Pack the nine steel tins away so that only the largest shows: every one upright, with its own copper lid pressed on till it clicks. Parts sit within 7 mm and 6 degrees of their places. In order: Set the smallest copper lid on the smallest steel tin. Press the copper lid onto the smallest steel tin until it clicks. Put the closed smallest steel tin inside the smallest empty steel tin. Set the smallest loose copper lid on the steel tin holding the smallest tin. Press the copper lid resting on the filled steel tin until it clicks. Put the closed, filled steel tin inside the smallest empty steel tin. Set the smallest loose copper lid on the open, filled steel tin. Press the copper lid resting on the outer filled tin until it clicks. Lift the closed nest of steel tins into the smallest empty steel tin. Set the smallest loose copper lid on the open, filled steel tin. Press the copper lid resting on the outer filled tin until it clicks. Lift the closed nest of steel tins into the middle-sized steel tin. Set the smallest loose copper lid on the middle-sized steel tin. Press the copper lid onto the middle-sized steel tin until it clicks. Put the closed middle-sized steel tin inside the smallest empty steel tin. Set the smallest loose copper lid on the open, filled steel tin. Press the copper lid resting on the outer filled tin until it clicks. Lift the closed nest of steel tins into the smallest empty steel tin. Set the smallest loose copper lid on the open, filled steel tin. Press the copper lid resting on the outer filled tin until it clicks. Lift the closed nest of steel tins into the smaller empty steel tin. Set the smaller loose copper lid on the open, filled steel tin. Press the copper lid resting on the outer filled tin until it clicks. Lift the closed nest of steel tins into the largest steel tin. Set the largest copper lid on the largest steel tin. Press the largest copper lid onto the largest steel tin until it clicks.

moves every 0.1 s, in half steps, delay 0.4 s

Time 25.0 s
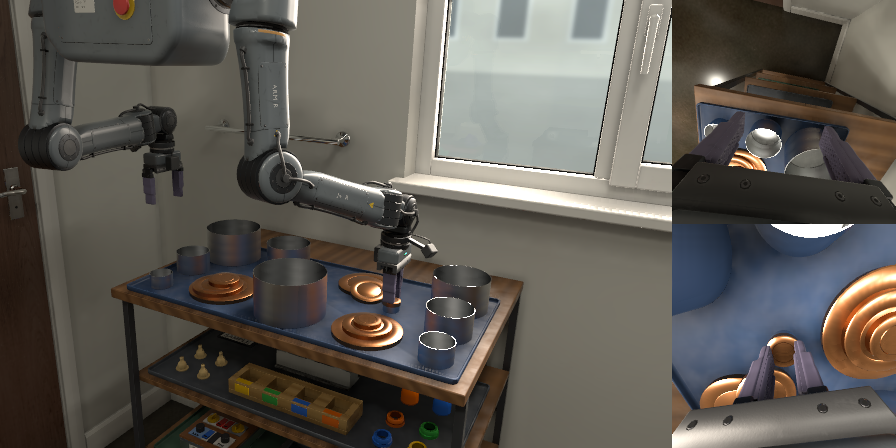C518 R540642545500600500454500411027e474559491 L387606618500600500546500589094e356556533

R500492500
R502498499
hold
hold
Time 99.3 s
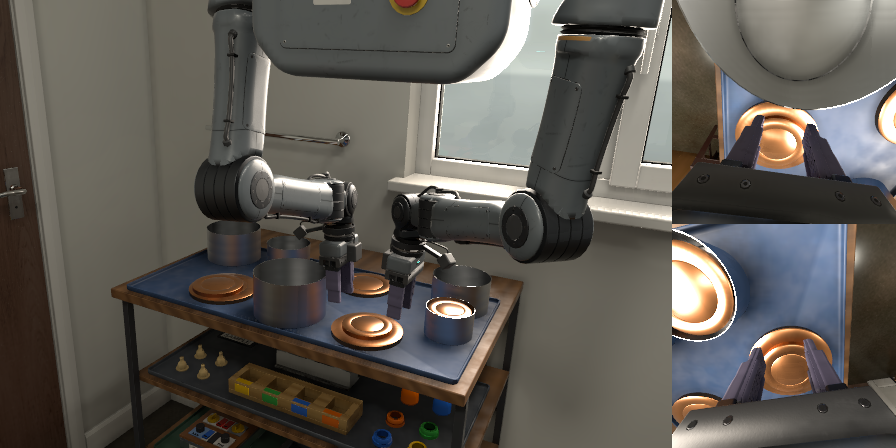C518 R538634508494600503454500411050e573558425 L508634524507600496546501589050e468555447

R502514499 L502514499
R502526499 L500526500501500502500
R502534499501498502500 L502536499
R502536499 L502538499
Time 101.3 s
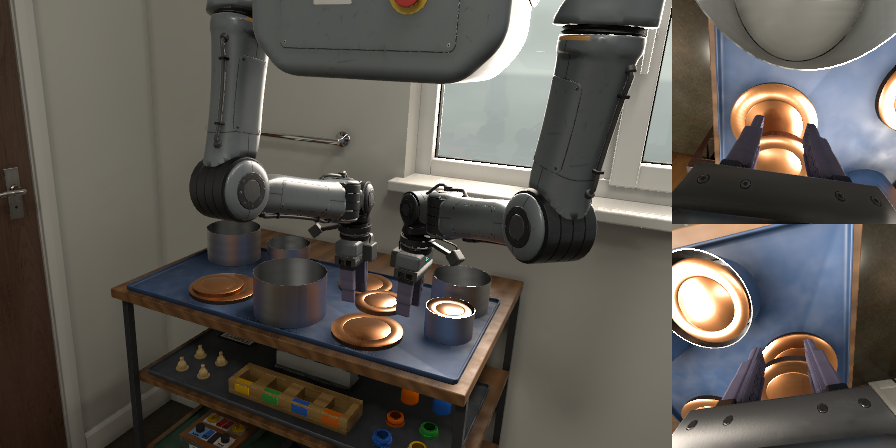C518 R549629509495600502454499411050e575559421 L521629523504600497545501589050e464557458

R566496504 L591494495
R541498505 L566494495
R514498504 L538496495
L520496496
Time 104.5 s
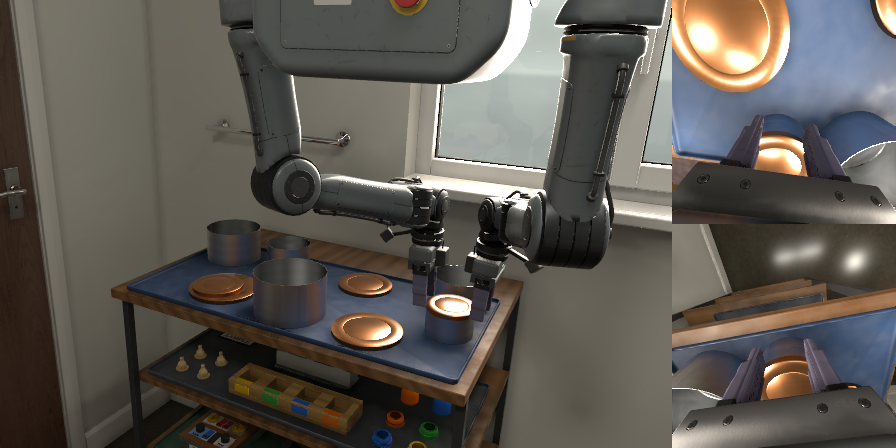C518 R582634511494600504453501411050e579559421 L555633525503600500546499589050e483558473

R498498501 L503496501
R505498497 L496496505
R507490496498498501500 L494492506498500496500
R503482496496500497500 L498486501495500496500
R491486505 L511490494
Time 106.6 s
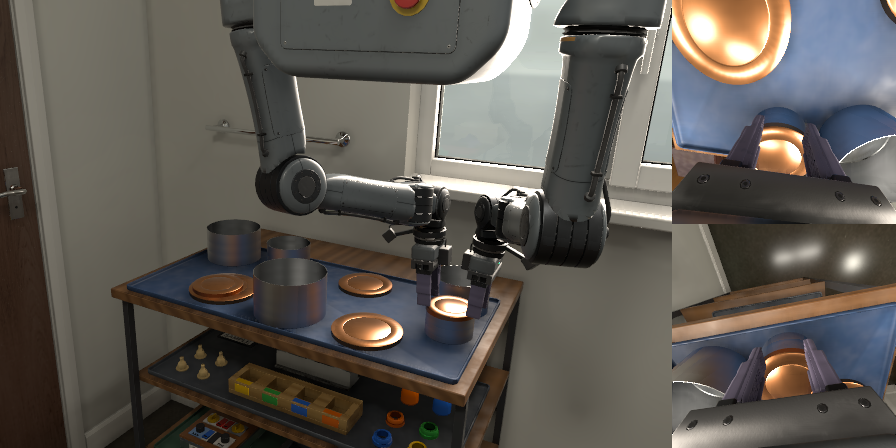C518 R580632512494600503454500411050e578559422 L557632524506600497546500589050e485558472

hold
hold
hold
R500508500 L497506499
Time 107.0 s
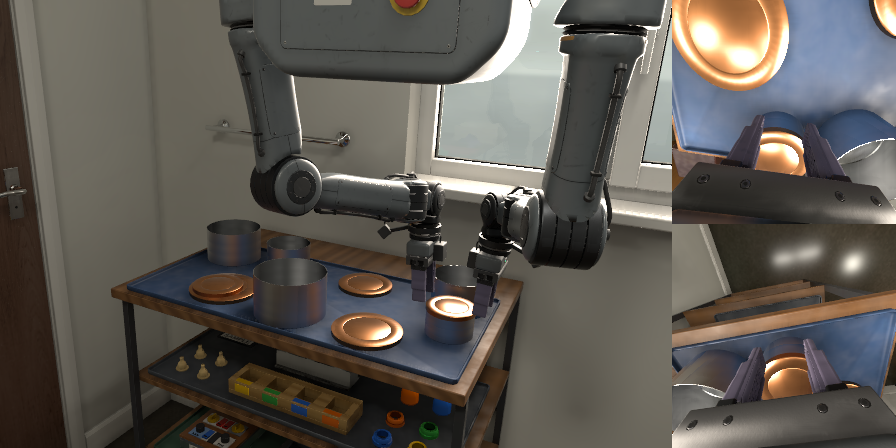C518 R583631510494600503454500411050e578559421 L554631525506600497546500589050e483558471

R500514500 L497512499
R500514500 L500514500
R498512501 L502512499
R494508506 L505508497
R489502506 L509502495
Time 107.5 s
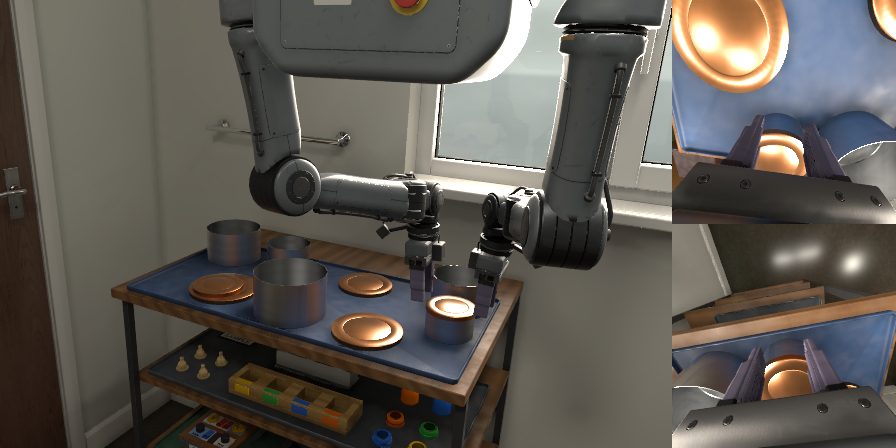C518 R583632510494600503454500411050e579559421 L553632525506600497546500589050e483558471

R486500508 L515500494
R486496508 L516498491
R486480508 L514480492
R486456508501498502500 L514456492
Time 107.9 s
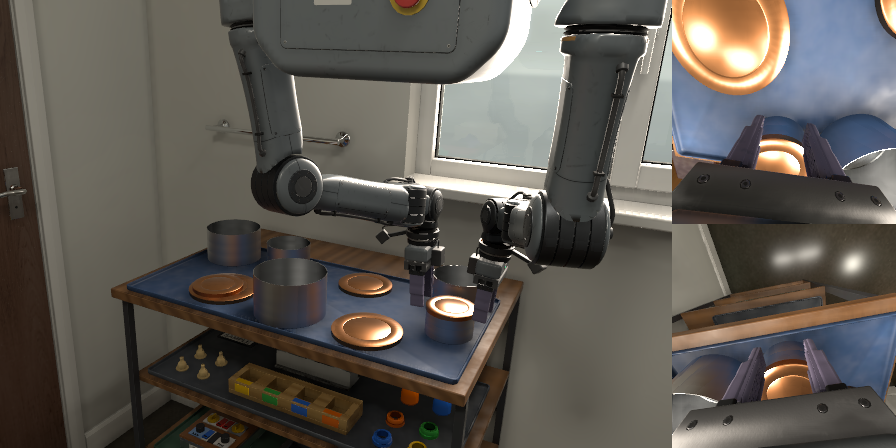C518 R582634511494600503454500411050e579559422 L554634525506600497546500589050e484558471

R484426509 L513426495
R486406512 L515406498
R488404525 L519402510
R494416542 L523412529
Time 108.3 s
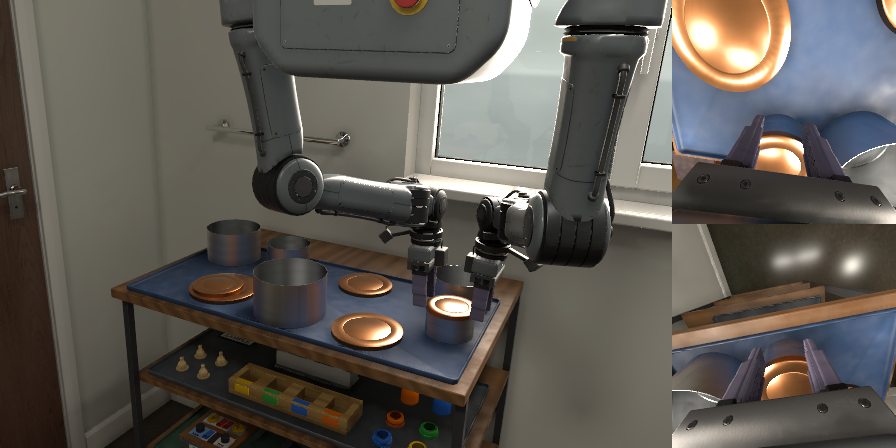C518 R582631511495600502454499411050e579559422 L555631524504600497546501589050e482558473

R501442572 L530438559
R505468596 L534466582
R507486608503498505500 L536484594
R505496605 L534496591
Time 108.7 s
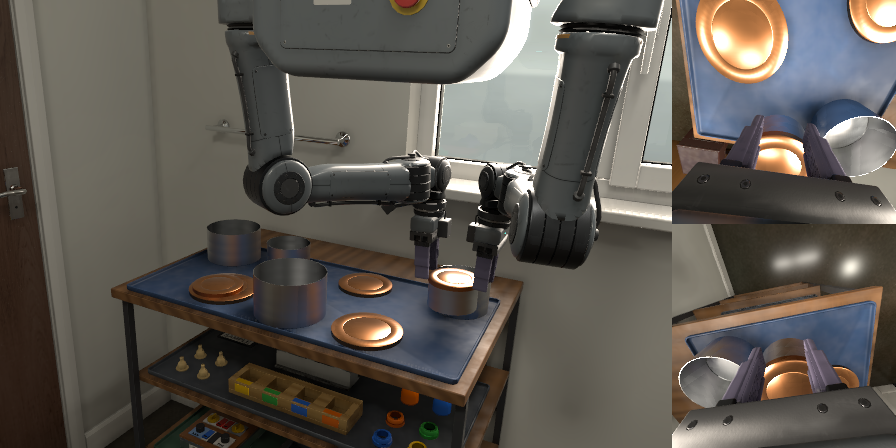C518 R582613513496600502454499411050e573558425 L555613527504600498546500589050e480558479

R501506580 L530508566
R495514553 L523514538
R489510526 L518510513
hold
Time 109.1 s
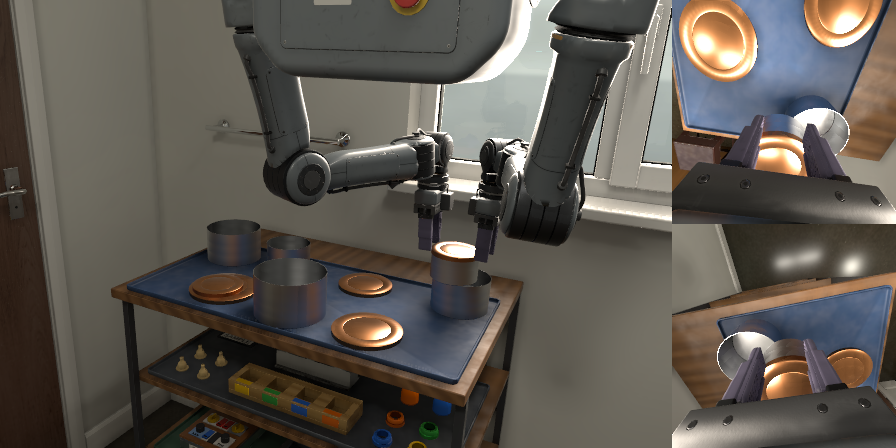C518 R586608532495600501454499411050e578554445 L559607546504600497546501589050e491555489

hold
hold
B500501500
B500505500
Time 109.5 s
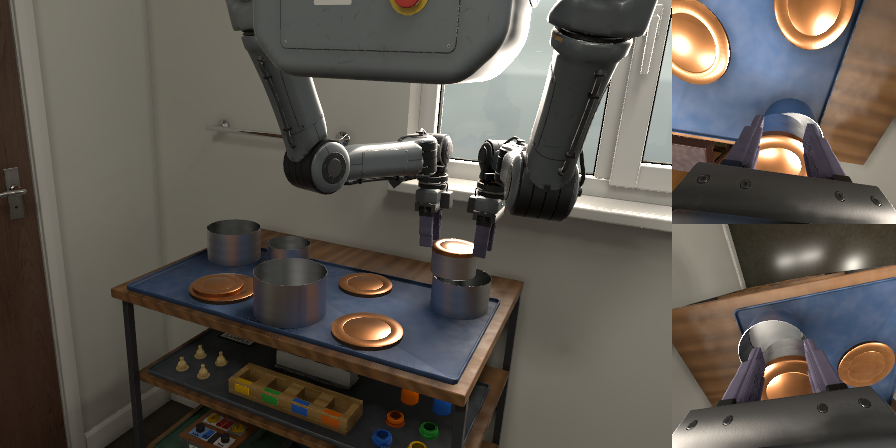C518 R588610541495600501454499411050e581551451 L561610554504600497546501589050e495553492

B500512500
B501521500
B501530500
B502538500
B502545500
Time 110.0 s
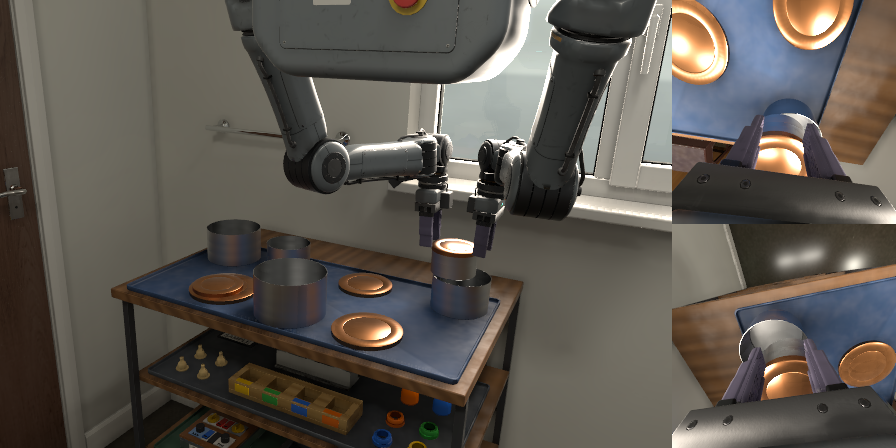C518 R587610542496600501454499411050e579551452 L559610555504600497546501589050e493553494

B502552499
B502557499
B502561500
B502564500
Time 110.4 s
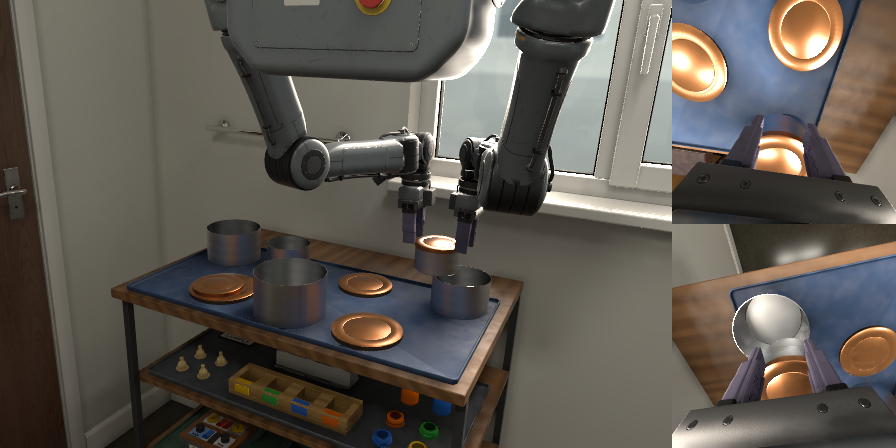C518 R575610549495600501454499411050e565551461 L548610562504600497546501589050e479553502

B502567500
B502568500
B502568499
B503567499
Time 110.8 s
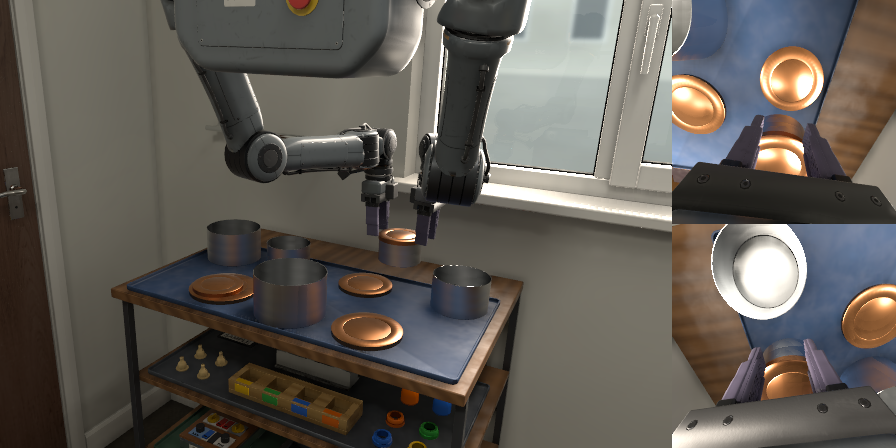C518 R553610562495600501454499411050e542551474 L525610576504600497546500589050e456553516

B503564500
B502560500
B502556500
B502550500
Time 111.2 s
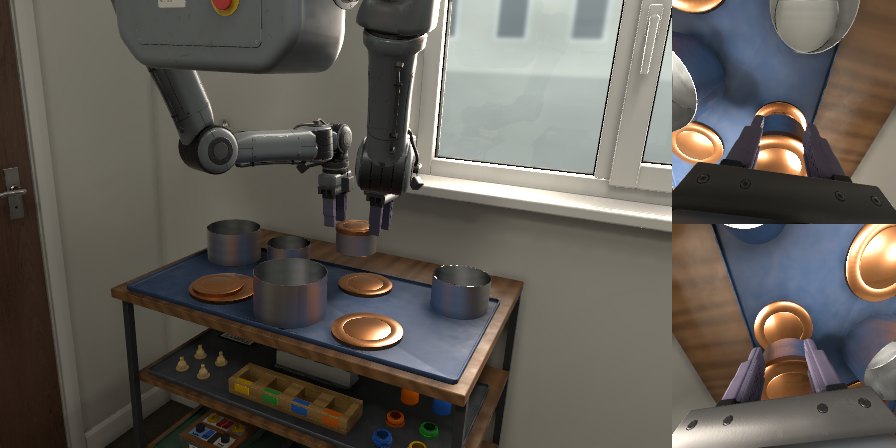C518 R526610577495600501454499411050e515551490 L499610591504600497546501589050e430553531

B501544500
B501537499
R487498505 B501529499
B501521500
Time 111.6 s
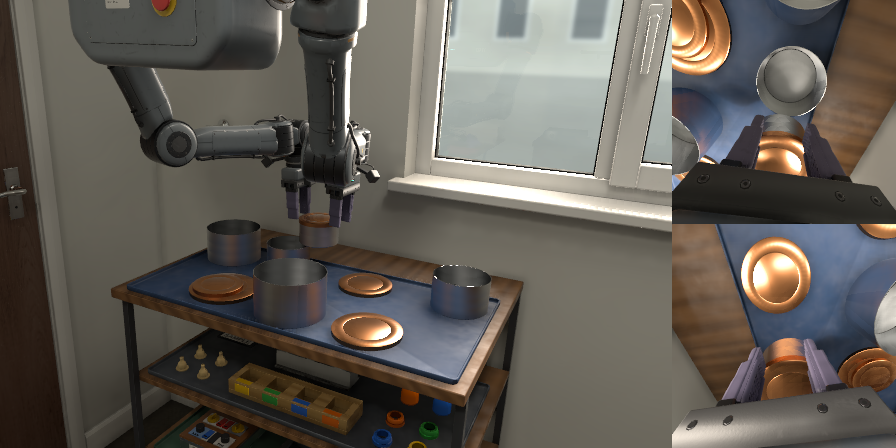C518 R503610591495600501454499411050e494551503 L476610605504600497546501589050e408553545

B500512500
hold
hold
R488496507
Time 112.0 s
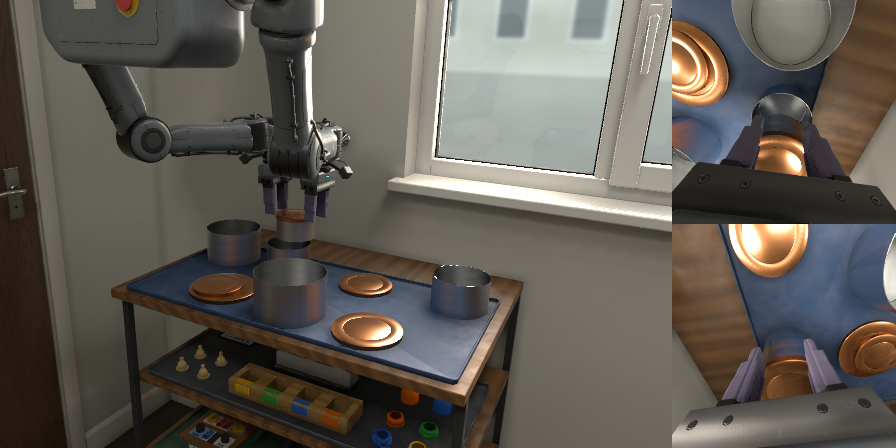C518 R489610600495600501453499412050e482551510 L462610613504600497546500589050e396553552

hold
hold
hold
R481508511 L510508497499500494500
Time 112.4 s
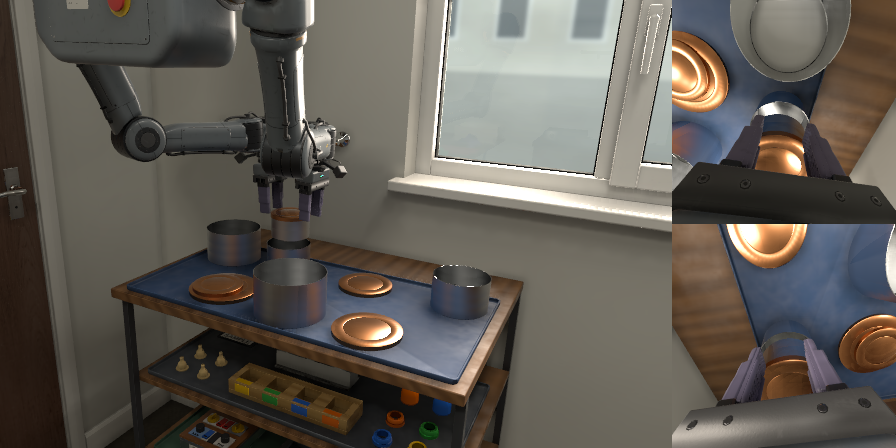C518 R489610600496600501453499412050e481551510 L462610613504600497546501589050e396553552

R476526514 L504526500
R476546511 L505546497
R482558508504498503500 L511558496
R486558508 L515558494
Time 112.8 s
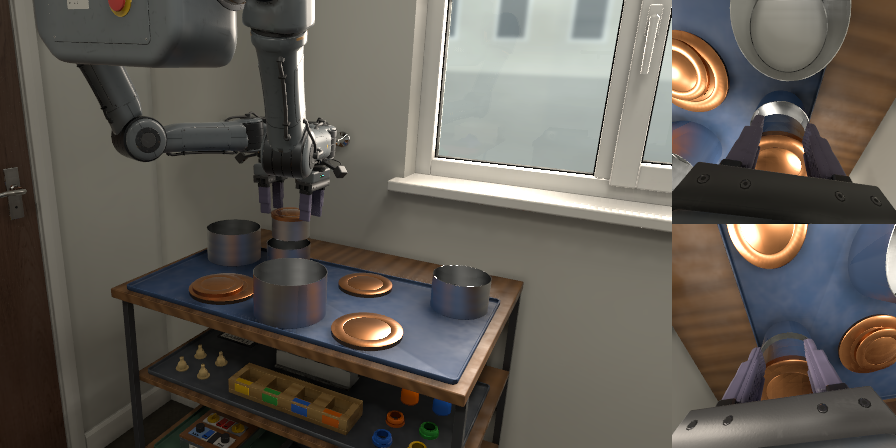C518 R489610600496600501453499412050e481551510 L462610614504600497546500589050e396553552

R486552508 L515550494
R484538509 L513536495
R486524508 L513524495
R490510506 L510512497
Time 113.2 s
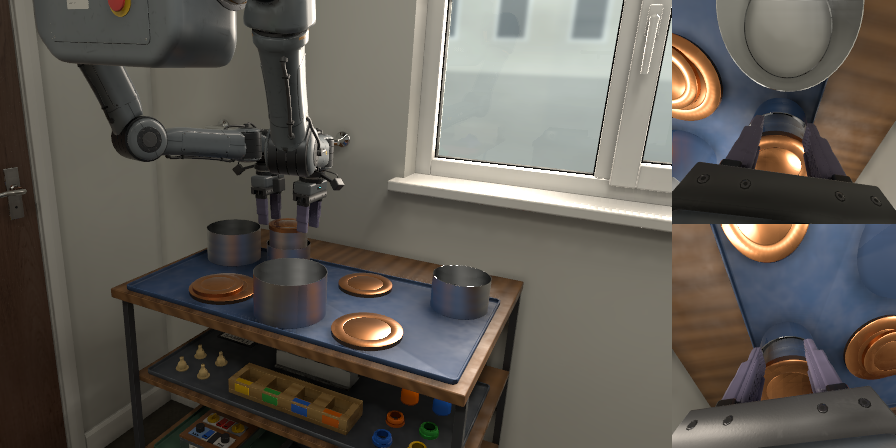C518 R487624600496600501453499412050e484550512 L460624614505600497546500589050e397553551

R497500502 L504500500
R507498496 L494496506
R516496491502500503506 L485494511499500498506
R513484490 L485484506
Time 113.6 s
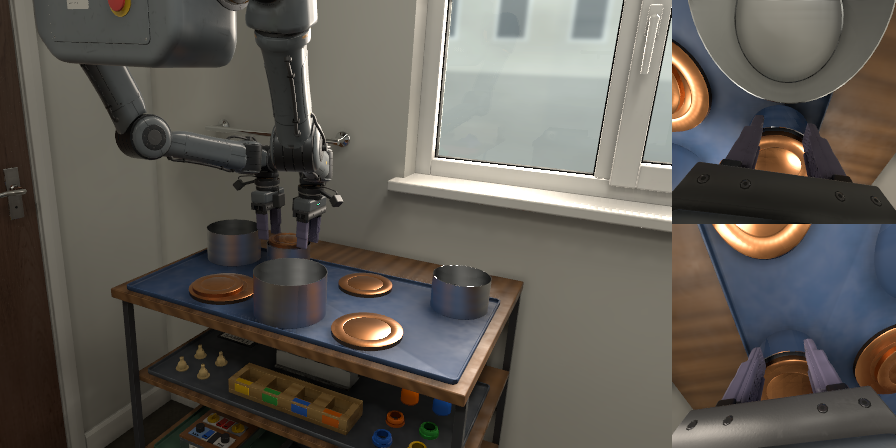C518 R487630601496600502453499412050e485549514 L460630614505600497546500589050e398552552

R501468493 L489470497
R482462480 L479462479
R463466459 L461464460
R445478439 L444478440
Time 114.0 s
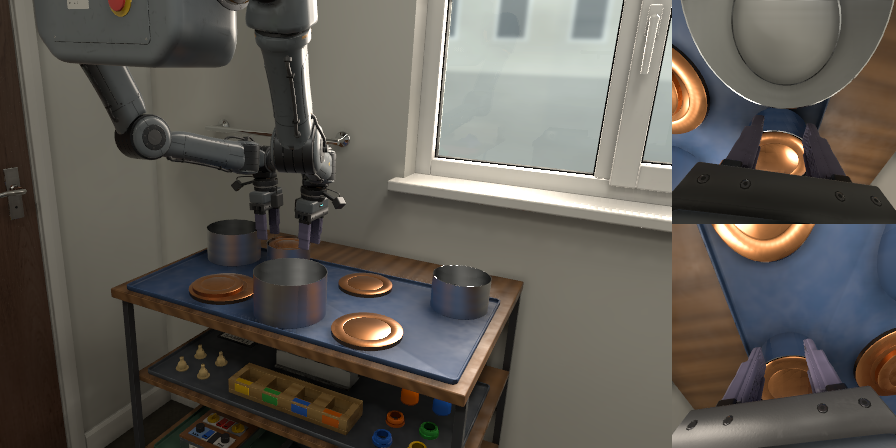C518 R489629599494600503454500411050e485550511 L458629616506600497547500588050e397553551

R437488428 L435490429
R433496425 L431496426
R433500425 L430500424
R433502425 L429502427
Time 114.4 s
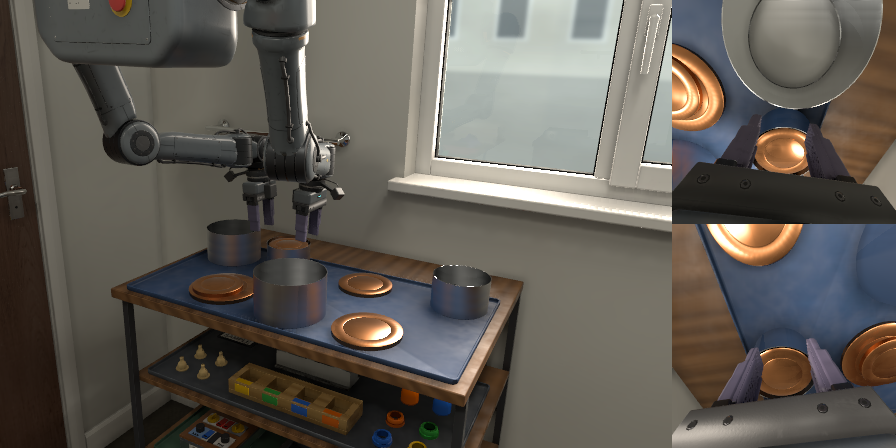C518 R484621593494600503454500411056e479555501 L452621610506600497547500589056e387557542

R433504425 L429504427
R434510427498498501500 L431510426
R438520429 L433520430
R446538441 L444538442497498499500
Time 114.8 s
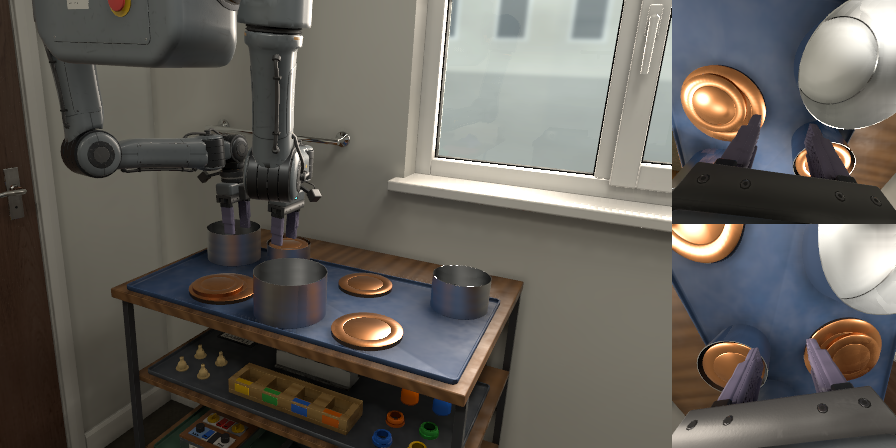C518 R469620577494600503454500411056e475559483 L437620593506600497547500589056e371559526

R459552454 L459554454
R478552473 L476552474500500500500
R491540489 L487542489
R497522499500500500500 L496524497
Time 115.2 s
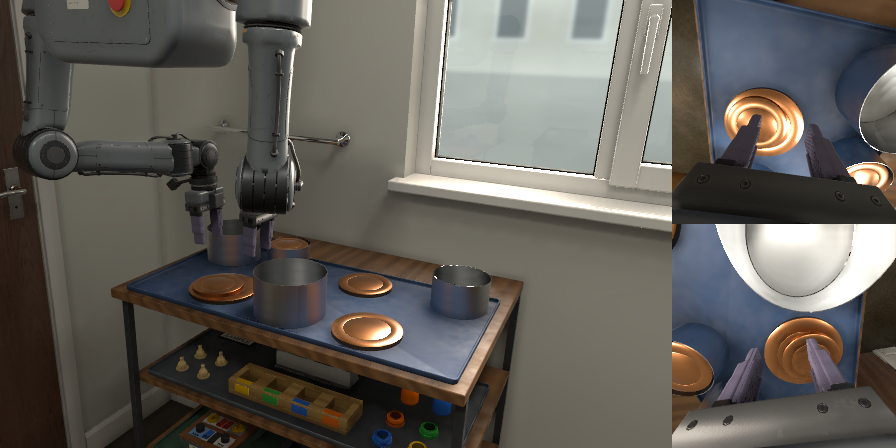C518 R455624560494600503455499411056e476559471 L422624578506600497546500589056e360555510

hold
hold
hold
R500500500
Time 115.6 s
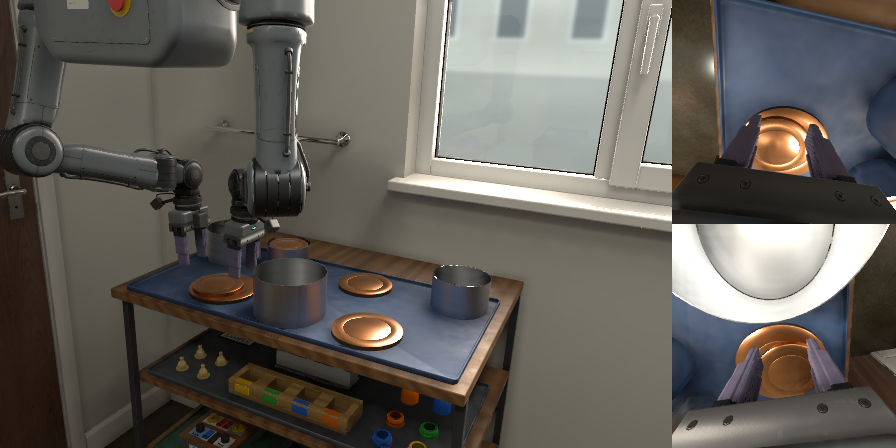C518 R450634555494600502454499411056e479559470 L417634572506600496546500589056e360554506

R500502500 L501502502
R500514500 L501514502
R500528500 L501526502
R499536498502502499500 L500534500
R499538498 L500538500
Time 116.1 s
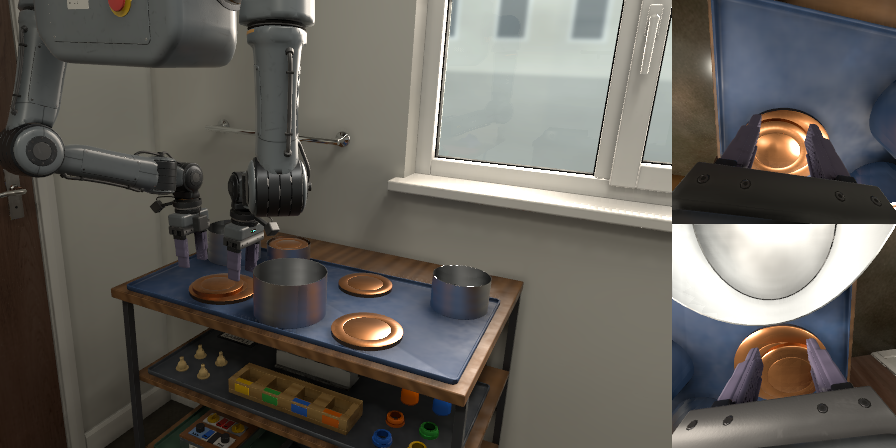C518 R450634555494600502454499411056e479559470 L417635572506600496546500589056e360554506

R500532500 L500534500
R499524503 L502524499
R495512503 L505512497
R489504504 L509504495
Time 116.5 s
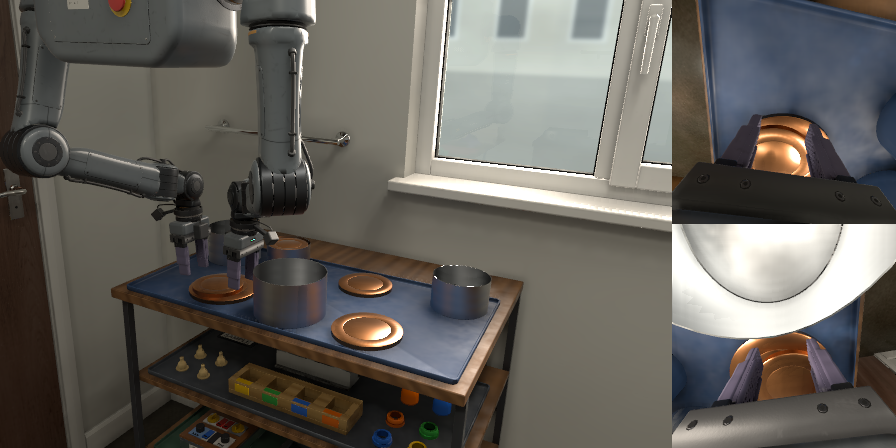C518 R450642555494600503454500411056e481559472 L417642572506600496546501589056e362555507

R485500506 L512500493
R488496507 L512498493
R487480505 L513482495502500499500
R488458507 L514460497
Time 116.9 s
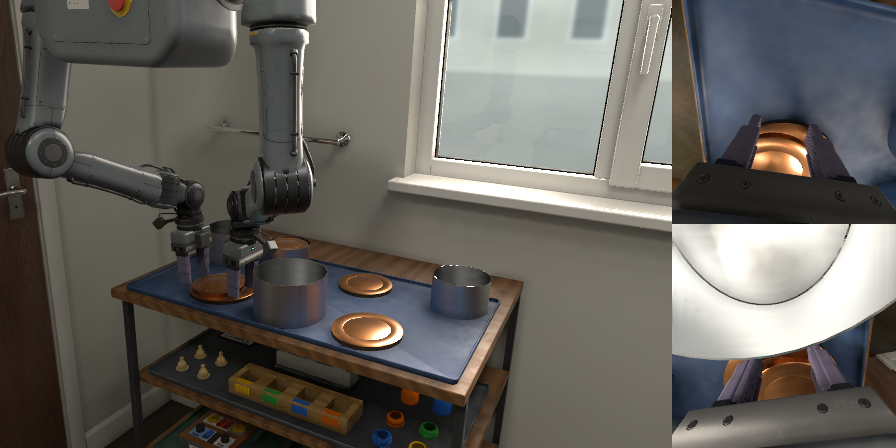C518 R449645556494600503454500411056e481559474 L418645572506600496546500589056e364555508

R493434513 L518434504
R503416521 L527416512
R520416539 L543416528
R534428557 L558428546
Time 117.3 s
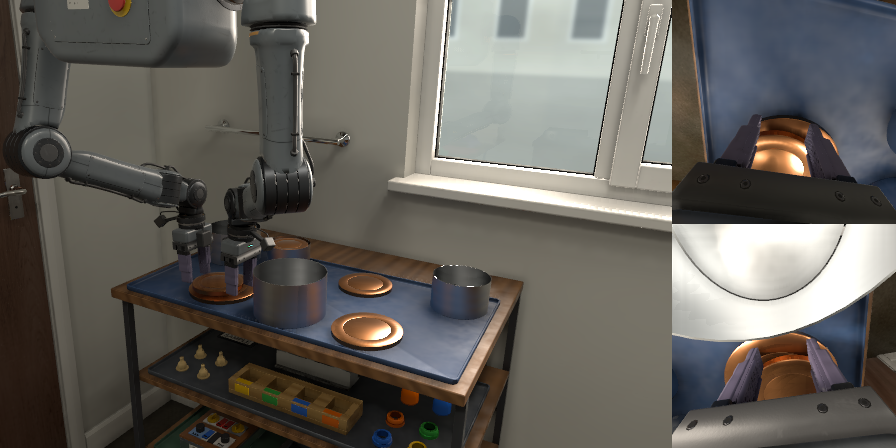C518 R449641556496600502453500412057e481559474 L418641572505600497546500589056e360555509

R548448569 L573450560
R555470577 L579470568
R558486580 L583486570
R560494583 L584494572
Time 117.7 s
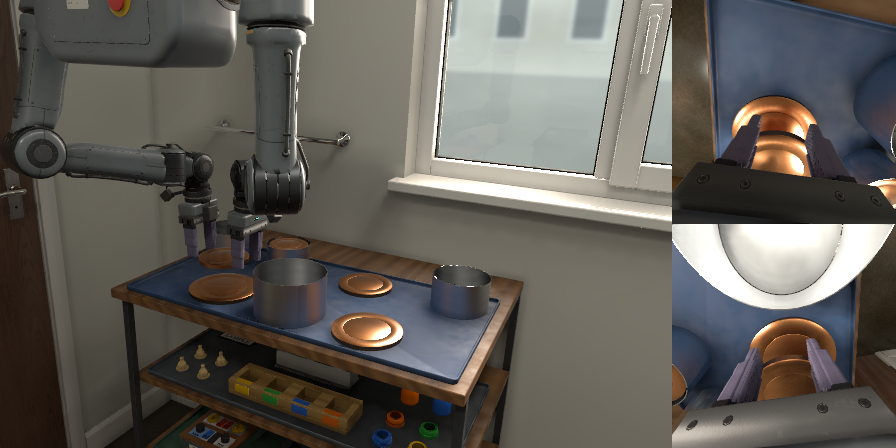C518 R457623565496600503453500412057e477559475 L426623580504600498546500589057e360557516

R560496583 L585496574
R559496581503498505500 L584496572
R557498578 L582496569
R552502572 L576500563
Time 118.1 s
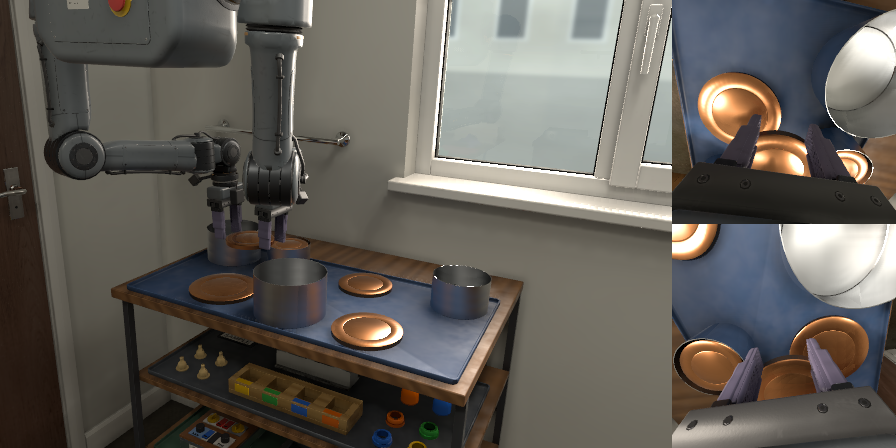C518 R472621581496600502453500412057e477558489 L442621597504600497546501589057e375559531

R534508557 L560506546
R516514537 L542512527
R500510516 L524510507
R491502508
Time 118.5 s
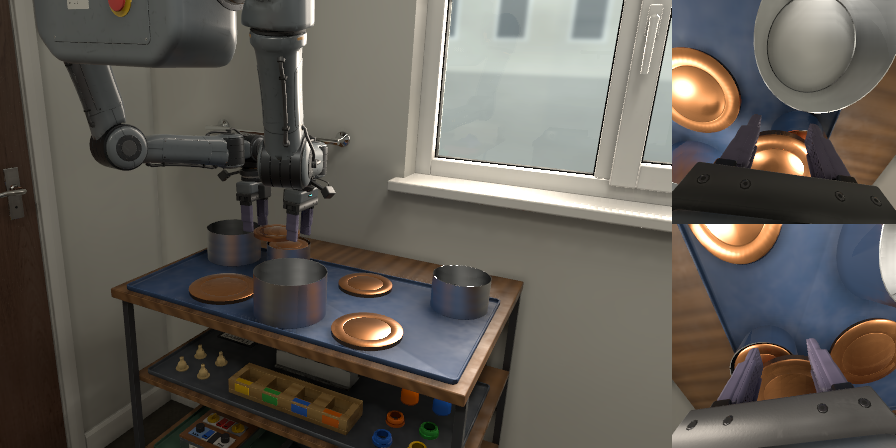C518 R485621595495600502453500412057e482553506 L455622611504600497546501589057e391556547

L514498497
hold
hold
hold
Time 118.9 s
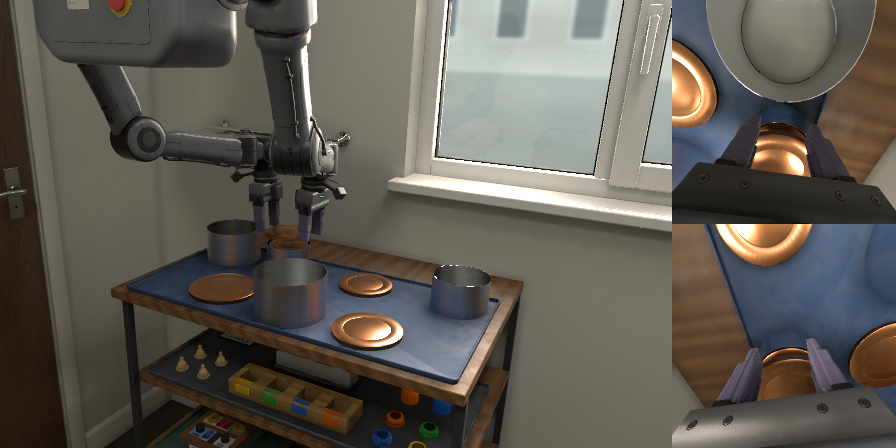C518 R489624599495600502453500412057e485550511 L459624615505600497546501589057e395554551

R489504504505494502500 L511502491504496495500
R489510504512490500500e495508482 L509506488509492492500e494508473
R487518501513490499500e496510477 L508514486511492491500
R487522501512492498500e502510478 L509518488511496491500
R487518505509494500500 L511514496507498492500
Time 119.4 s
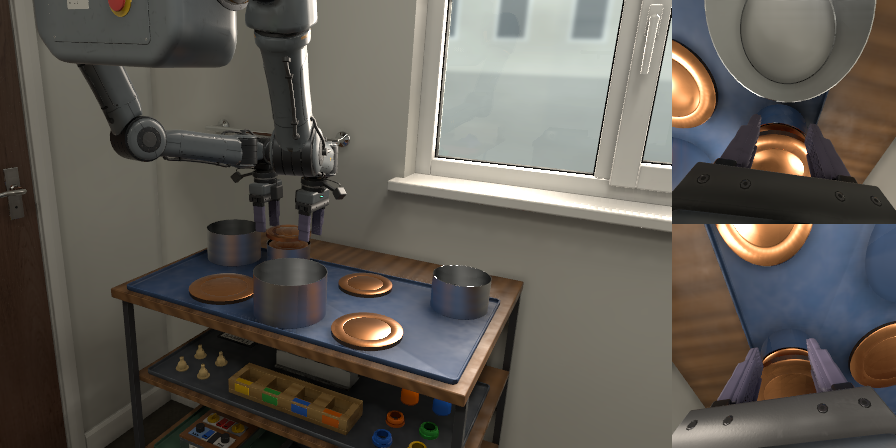C518 R489624600496600503453501412057e485551510 L459624615505600498546500589057e395554551

R487510505 L512508498
R488504507 L513502499
R489502509 L514500501
R489500509 L516498500
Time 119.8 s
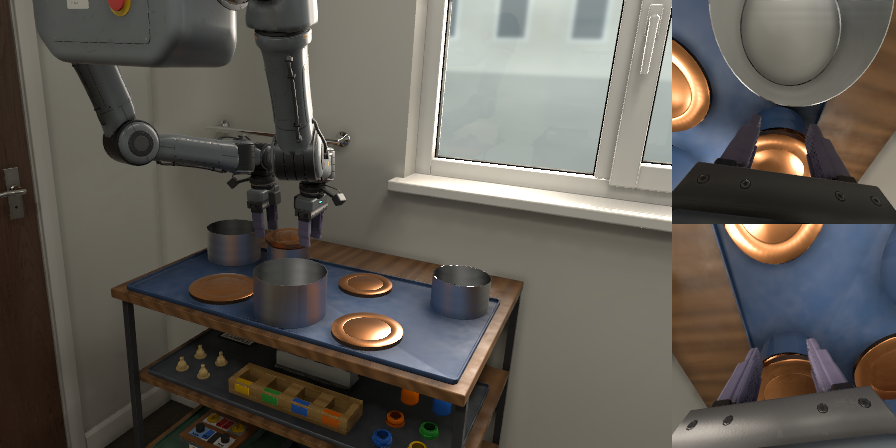C518 R489628599499599511458509410057e486552506 L458628613508600506542491591057e392556547

R490498510 L517496502
R489498509 L515496503
R489498509 L514496501
R490500510498498505500 L515498503496500497500
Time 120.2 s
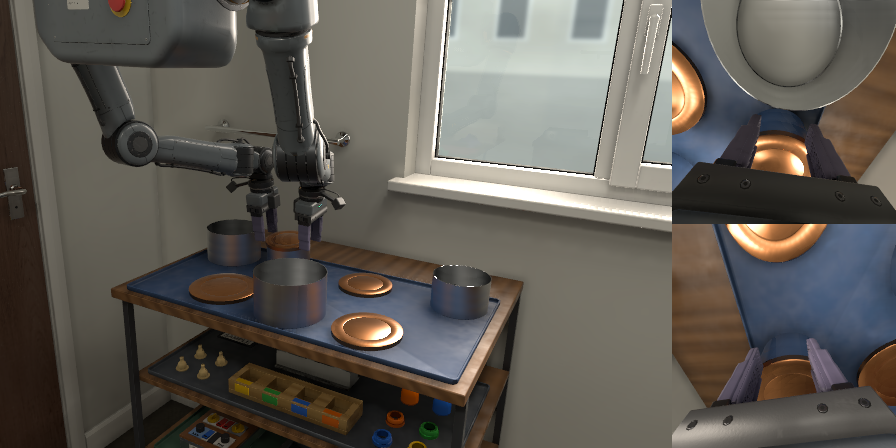C518 R489629600499599511458510410057e487552507 L458629614508599506541491591057e393555547

R490502510495498507500 L517500502493500499500
R490502510493498508500 L515500503491500500500
R489504509493498508500 L514502501491500500500
R488504507494498506500 L513502499493500499500
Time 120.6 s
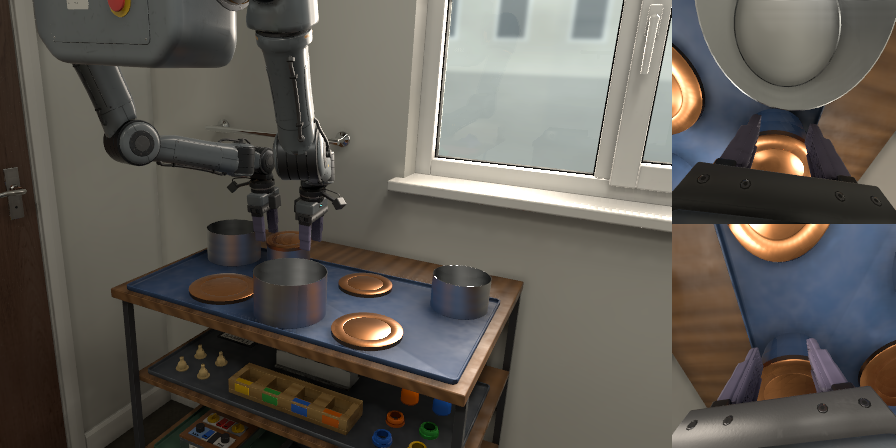C518 R490630601498600510458508410057e487551509 L458630615507600505541493591057e394555548

R488502507 L513500499496500497500
R488500507
hold
hold
